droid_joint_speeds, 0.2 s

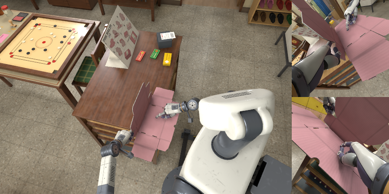R joints -26 24 1 111 64 -36 -50, 393 -225 807, 29 20 -93, 77 52 36, 0, tips 33 78 94, 28 109 122, 5 40 64, -10 38 59, -22 37 55. L joints 41 38 -69 94 78 -41 -37, 479 49 847, 3 -15 -99, -25 96 -16, 0, tips 31 -86 78, 28 -146 92, 5 -40 64, -10 -37 59, -22 -38 54. Torso joints 791. Base. Camera 98 271 1965, 36 -40 -84, -81 -59 -7

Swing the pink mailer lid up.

[-0.01, 0.00, 0.00, 0.01, -0.01, 0.00, 0.00, 1.00, 0.000, 0.000, 0.000, 0.000, 0.000, 0.000, 0.000, 0.000, 0.000, 0.000, 0.000, 0.000, 0.000, 0.000, 0.000, -0.01, -0.08, 0.12, -0.42, 0.63, -0.05, -0.86, 1.00, 0.000, 0.000, 0.000, -0.003, 0.012, 0.019, 0.000, 0.000, 0.000, 0.000, 0.000, 0.000, 0.000, 0.000, 0.000, 0.000, 0.000, 0.000, 0.00]
